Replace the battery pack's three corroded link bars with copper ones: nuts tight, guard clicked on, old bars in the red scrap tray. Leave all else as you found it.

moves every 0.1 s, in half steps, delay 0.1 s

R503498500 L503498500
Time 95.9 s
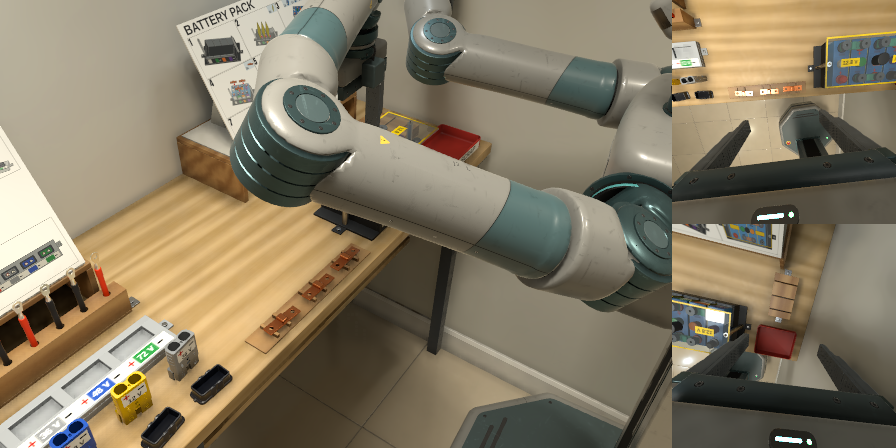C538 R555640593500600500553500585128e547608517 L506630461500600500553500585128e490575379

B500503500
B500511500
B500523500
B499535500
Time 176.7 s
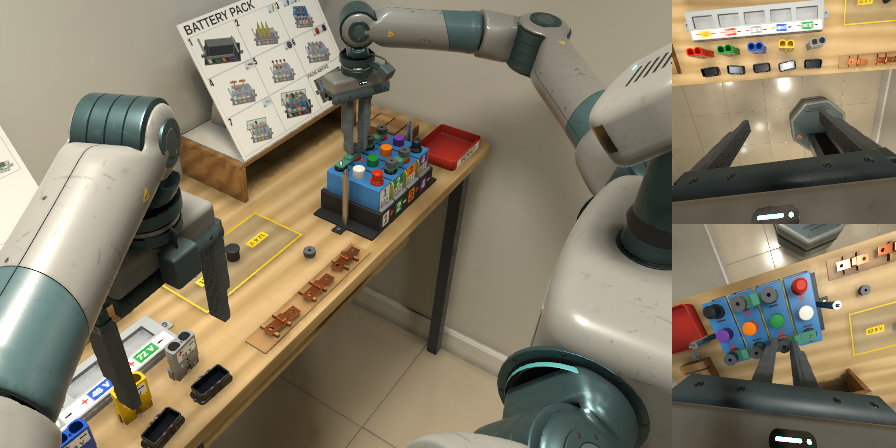C538 R510669531500600500419500441024e595609525 L457630358500600500553500585128e452584276

R501496499499356501500
R501496499499356501500
R501496499499356501500
R501496499499356501500e494504500
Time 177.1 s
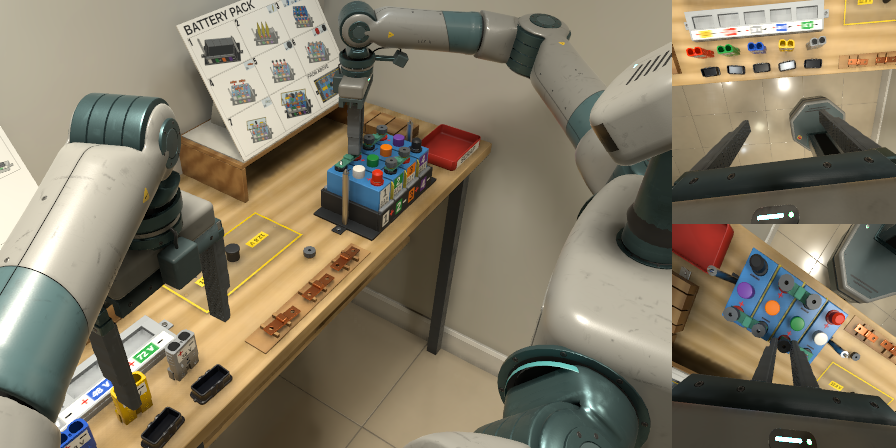C538 R510669531500600501489501401024e595609525 L457630358500600500553500585128e452584276

R501496499499356501500
R501496499497356500500
R501496499499356499500
R501496499499356499500e493500499
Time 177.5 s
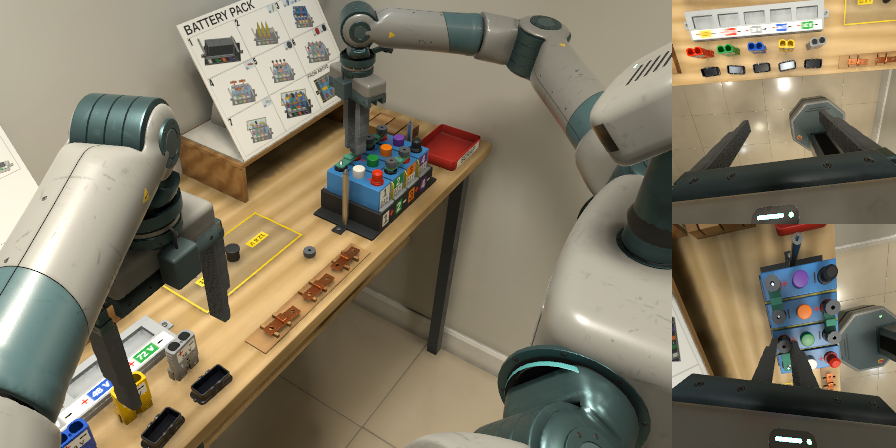C538 R510669531500600500566500425024e595610525 L457630358500600500553500585128e452584276

R501496499500356500500
R501496499500356500500
R501496499500356500500
R501496499500356500500
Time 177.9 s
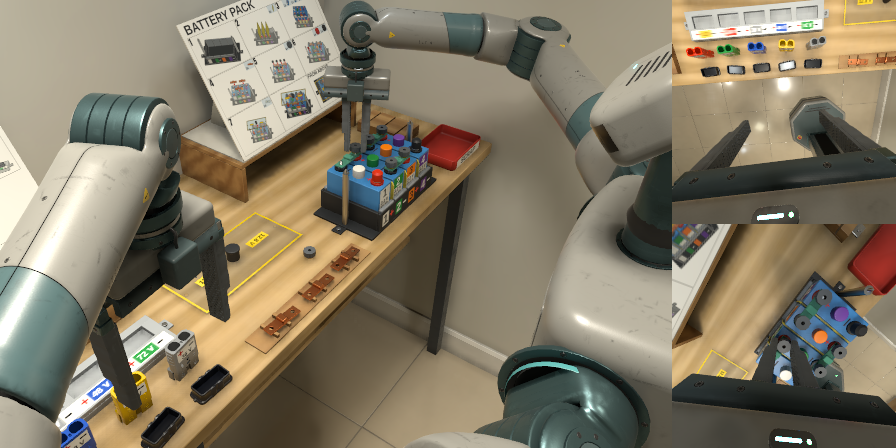C538 R510669531500600500600500499024e595611525 L457630358500600500553500585128e452584276

R501496499500356500500e493498499
R501496499500356500500
R501496499500356500500
R501496499500364500500
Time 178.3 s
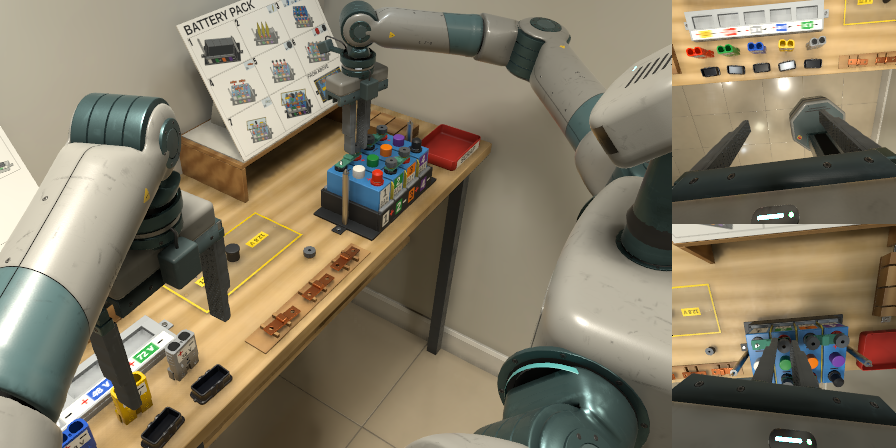C538 R510669531500600500568500573024e595611525 L457630358500600500553500585128e452584276

R501494499500402500500
R501494499500446500500
hold
hold
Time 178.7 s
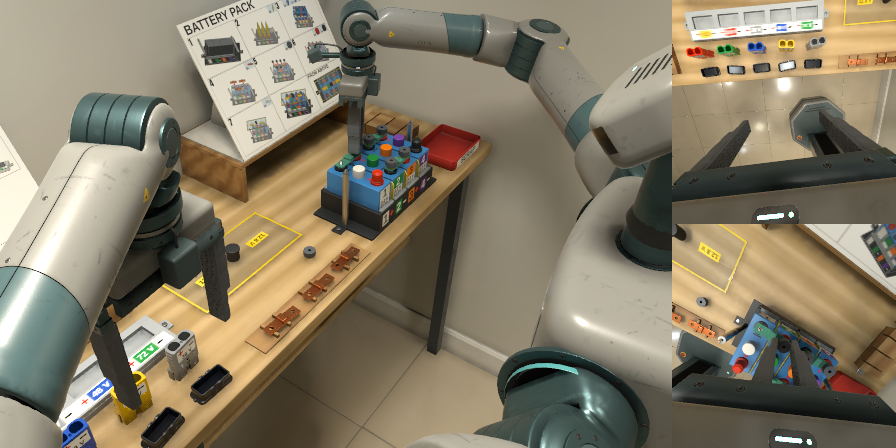C538 R510668531500600500522500598024e595612525 L457630358500600500553500585128e452584276

hold
hold
R501486499
R500470497
R494450486500504500500
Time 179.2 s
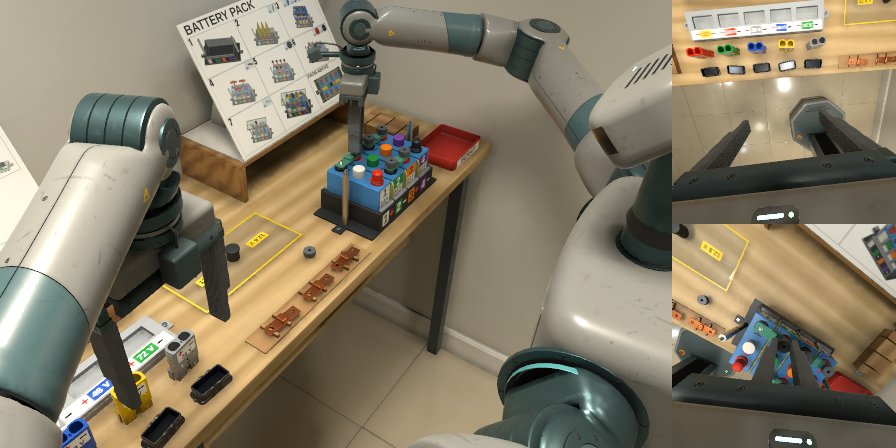C538 R510667531500600500521500598024e595612525 L457630358500600500553500585128e452584276

R487440470500510500500
R472452438501520499500
R457470408501528499500e446478488
R445488382500534497500e431480484
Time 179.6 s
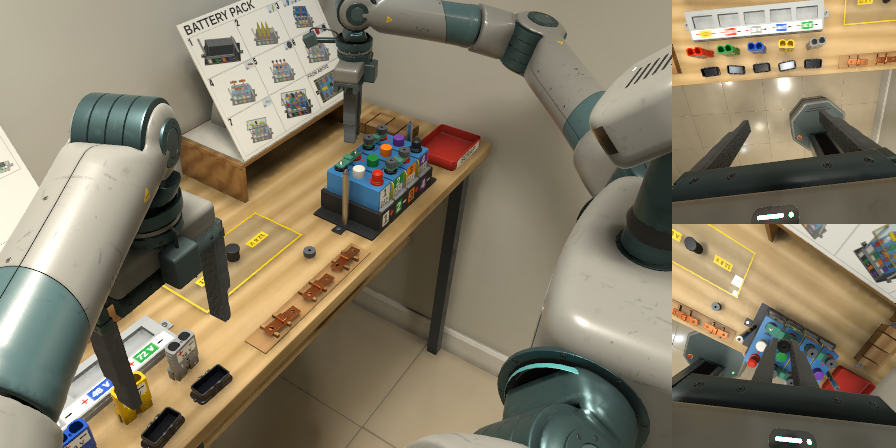C538 R507659525500600500528500596024e592608525 L457630358500600500553500585128e452584276

R440494374499538499500e425484481
R438498370499540501500e418486477
R438498370499542501500e414488473
R438498367499542501500e412486468
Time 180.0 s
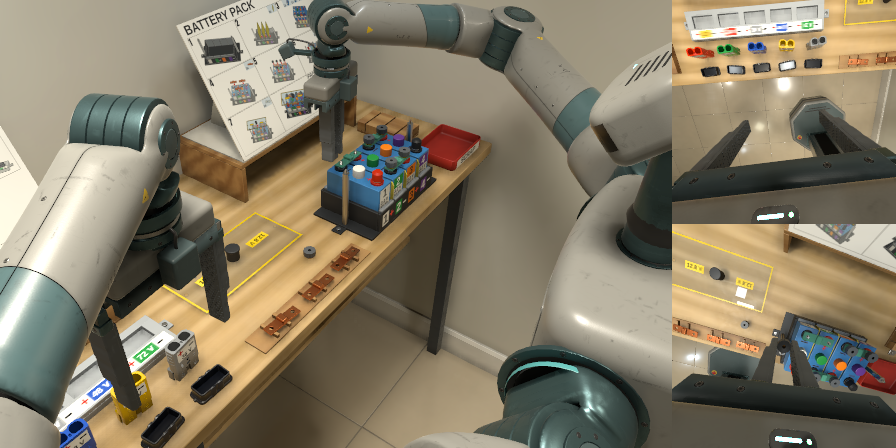C538 R496658504500600501548499588024e580605522 L457630357500600500553500585128e452584276

R440498368499540501500
R438498370500540500500
R438504372500542500500
R444526384500544500500
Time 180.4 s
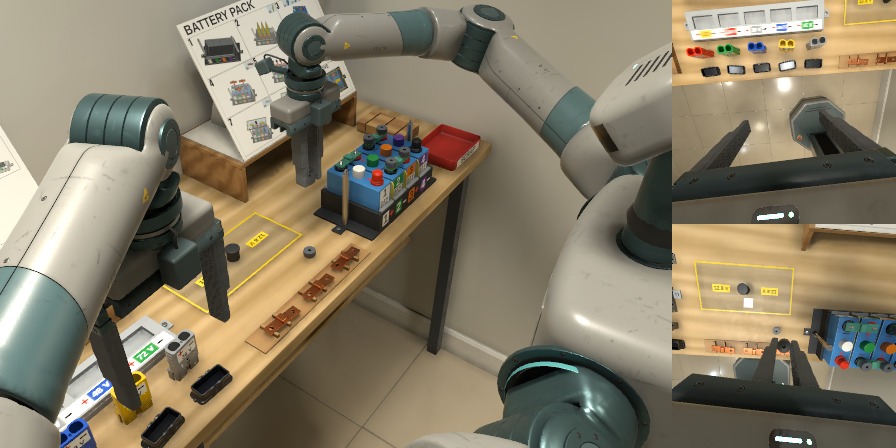C538 R486658483500600501567499574024e565602516 L457630357500600500553500585128e452584276

R455554404499546501500
R472590435499546501500e455538480
R486616466499544501500
R497622489499538501500
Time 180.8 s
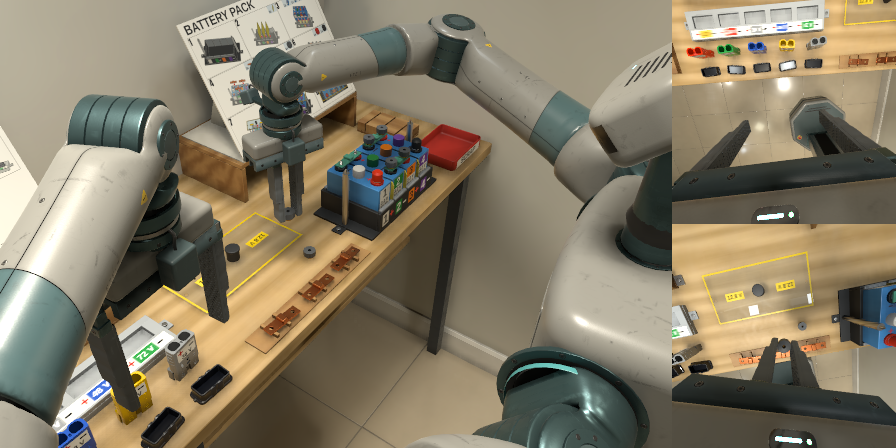C538 R478669467501600500584499554024e552604510 L456630357500600500553500585128e452584276

R500614497499532501500
R503594500500524503500
R504578499
R503564500501508501500
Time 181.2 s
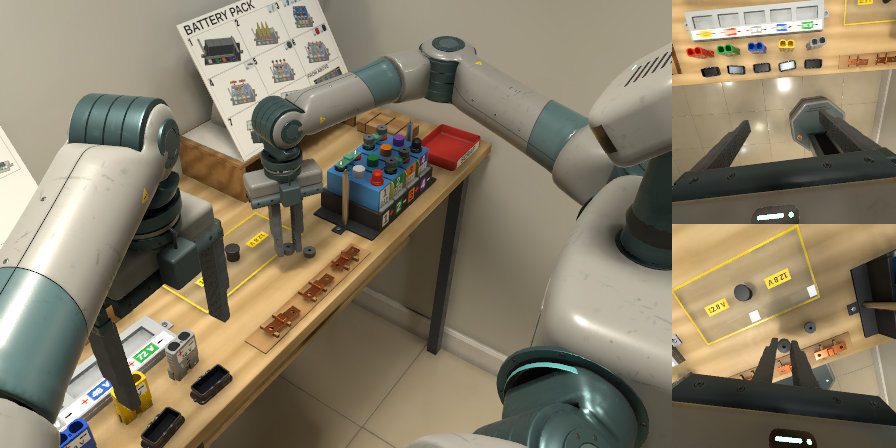C538 R477687467500600500593500537024e550614510 L457630357500600500553500585128e452584276

R503554500500502500500
R503542500
R503532500
hold
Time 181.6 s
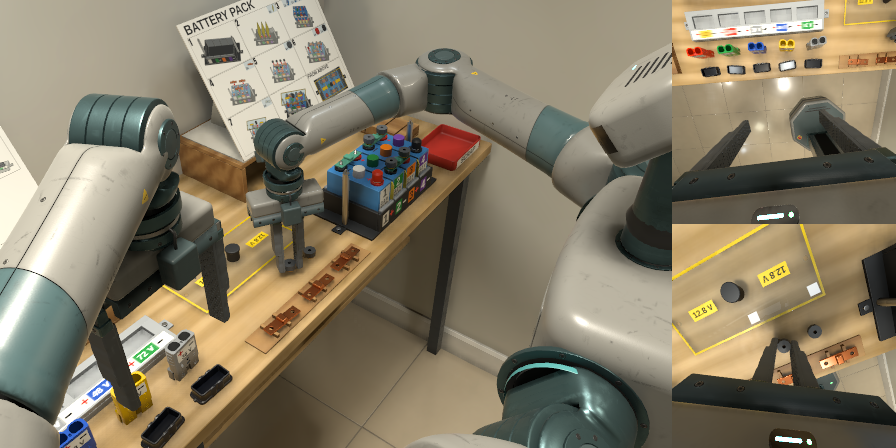C538 R477696466500600500593500536024e550620510 L457630357500600500553500585128e452584276

hold
hold
R503500500500500500513
hold
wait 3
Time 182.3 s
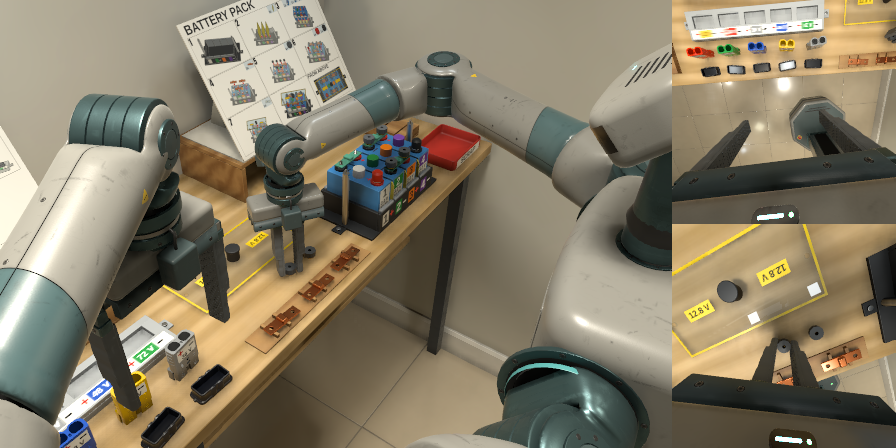C538 R477698466500600500593500536024e550621510 L457630357500600500553500585128e452584276

hold
hold
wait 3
R501480499
R501462499
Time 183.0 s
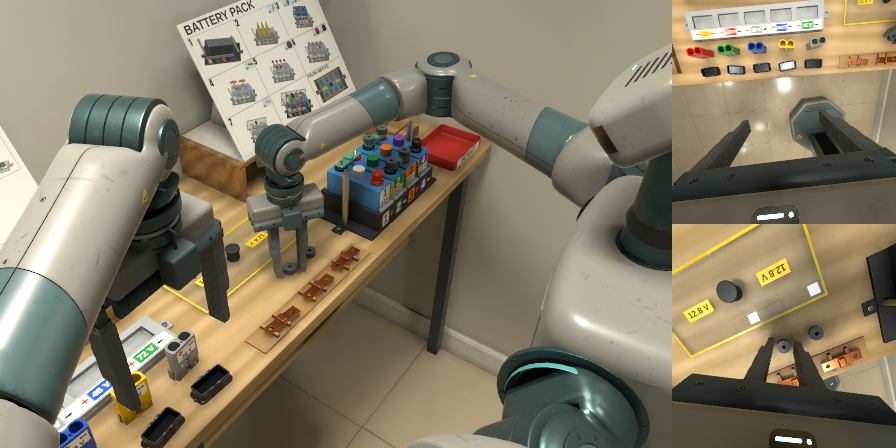C538 R478698466500600500593500536037e550622510 L457630357500600500553500585128e452584276

R501442499
R503432500500502500500e503458500
R501420501500512500500
R501406501500522500500
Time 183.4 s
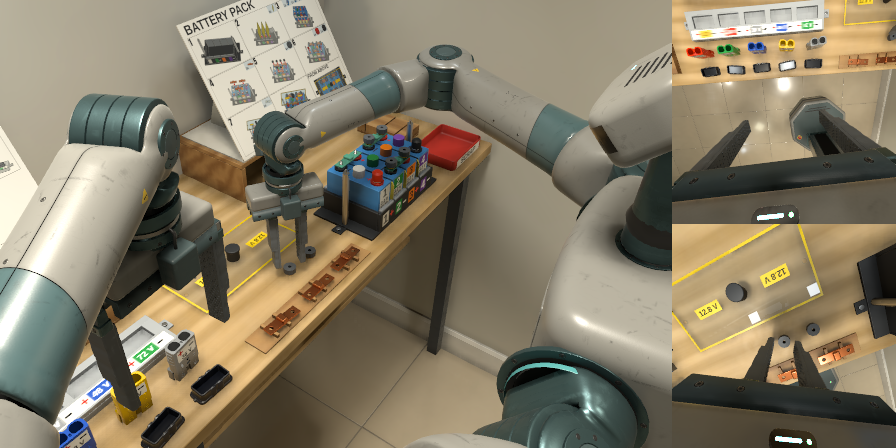C538 R477691466500600500593500536037e550617510 L457630357500600500553500585128e452584276

R501386501500532500500
R506372506500538500500
R514374523500544500500
R525390548500548500497
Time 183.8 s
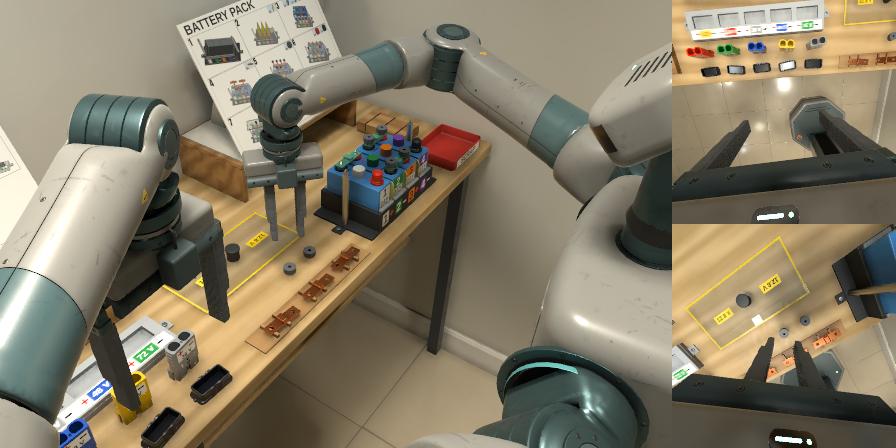C538 R477673467500600500598500521037e551607510 L457630357500600500553500585128e452584276

R542426582500550500500
R555458609500548500500e580482539
R562484625500546500500e590496543
R564494630500544500500
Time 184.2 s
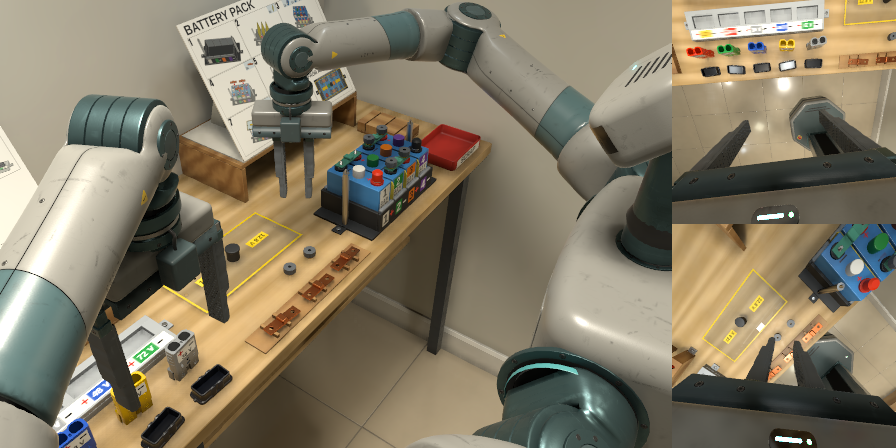C538 R483659478500600500600500493034e560600513 L457630357500600500553500585128e452584276

R567498630500544500500
R567498630501544499500
R566498632501544499500
R563500629501542499500
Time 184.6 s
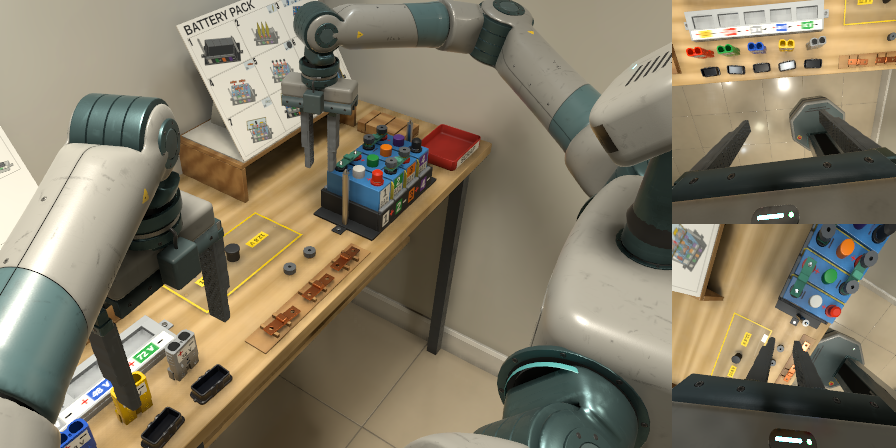C538 R494658500500600499595500468034e576601520 L457630357500600500553500585128e452584276

R559510619500540500500e565510517
R552524601500534500500
R536544571503524500500
R522560540503514500500
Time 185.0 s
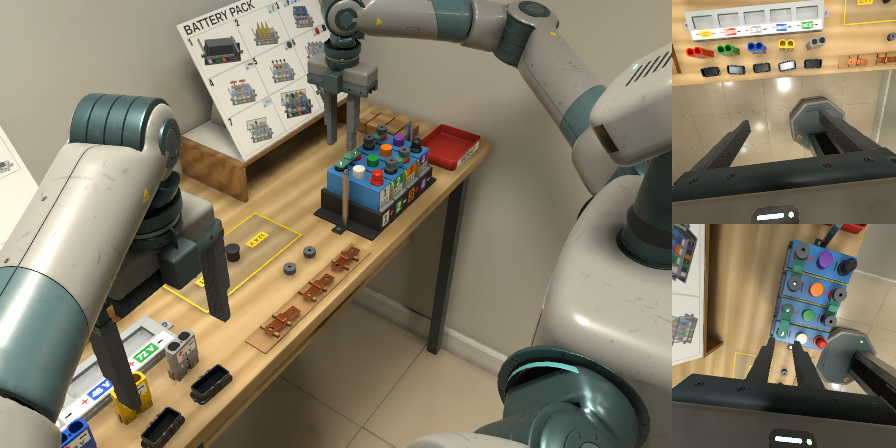C538 R504660520500600499584500446034e588603523 L457630358500600500553500585128e452584276

R510560516
R504548504
R503526500
R501510499
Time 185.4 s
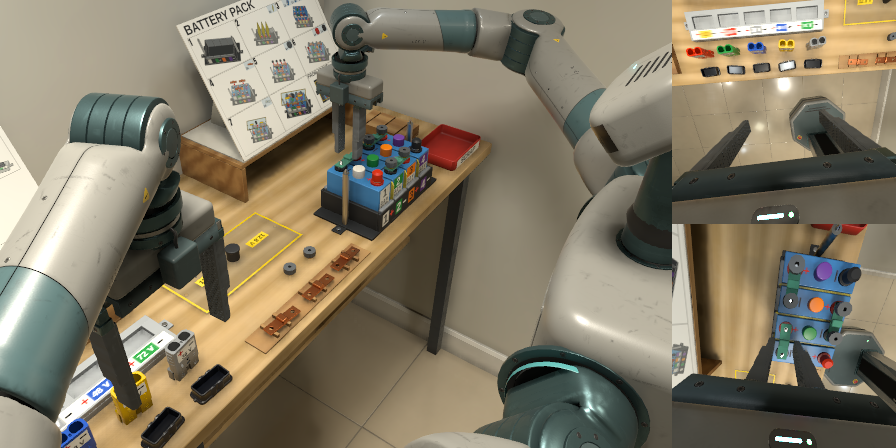C538 R506669525500600500581500441034e592608525 L457630358500600500553500585128e452584276

hold
R501498499500500500467
hold
hold
